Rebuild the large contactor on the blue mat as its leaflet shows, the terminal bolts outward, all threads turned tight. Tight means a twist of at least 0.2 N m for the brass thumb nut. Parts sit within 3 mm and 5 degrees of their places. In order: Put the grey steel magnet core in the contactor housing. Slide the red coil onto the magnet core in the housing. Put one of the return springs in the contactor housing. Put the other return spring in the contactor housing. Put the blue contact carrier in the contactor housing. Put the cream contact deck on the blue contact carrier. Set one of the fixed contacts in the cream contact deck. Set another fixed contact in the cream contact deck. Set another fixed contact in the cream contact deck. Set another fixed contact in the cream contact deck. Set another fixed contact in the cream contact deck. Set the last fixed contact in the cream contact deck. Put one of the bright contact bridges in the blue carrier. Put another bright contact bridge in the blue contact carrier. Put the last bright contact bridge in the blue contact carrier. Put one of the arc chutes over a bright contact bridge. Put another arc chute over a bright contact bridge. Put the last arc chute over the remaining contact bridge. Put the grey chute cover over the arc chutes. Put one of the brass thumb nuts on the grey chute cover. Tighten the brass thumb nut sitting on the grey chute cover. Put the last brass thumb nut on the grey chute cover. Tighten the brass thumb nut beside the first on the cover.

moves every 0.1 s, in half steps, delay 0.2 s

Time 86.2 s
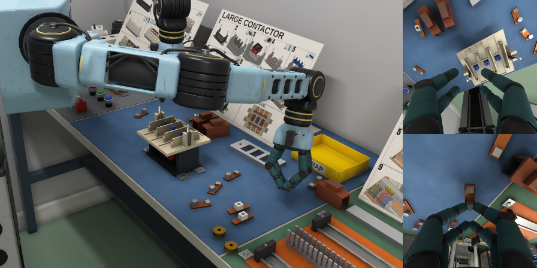C528 R546653492489596473590498456007t518489630i519512631m481505628r481493628e499582455 L480629551493600502499502400038t519527631i519473631m481473631r481527631e450560617

R349422552501528494500 L457562616508634515500e464532567
R347422552501530492500 L457562616510634513500e461528561
R345424555501530492500 L457562616512636513500e457524560
R345424555501530492500 L457562614513636511500e451518558
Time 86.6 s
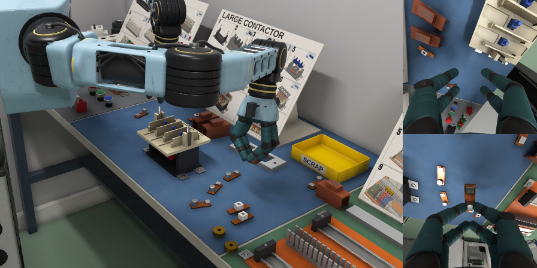C528 R524641501490596476583495444007t518489630i519512631m481505628r481493628e495577446 L474638568490599511433501426039t519527631i519473631m481473631r481527631e445565628

R345426555501530494500t500511496m500490495 L457562614515636508500
R343432555499530494500 L457562614517634504500
R343446555499530494500e513466539 L457560612516632502500
R351488552499530494500i500482492r500510495 L460554601514622500500
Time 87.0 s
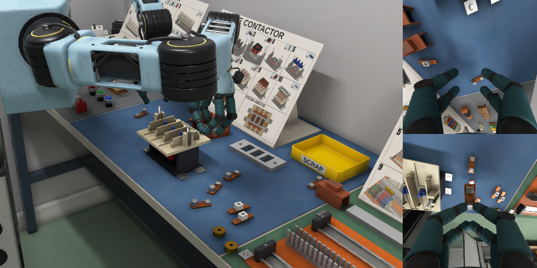C528 R501630509491597478573491432007t518489630i519512631m481505628r481493628e495573446 L468648587499597523401501490039t519527631i519473631m481473631r481527631e436568638

R366532546499526494500 L464546589512606499500
R401572534500520496500t500510496i500484493m500492496r500509496 L470536568510584497500e409530549
R436592520t500509496r500508496 L479526547508560497500e428528537
R467586510500508502500i500485494r500508497 L487516526506536499500e454522524
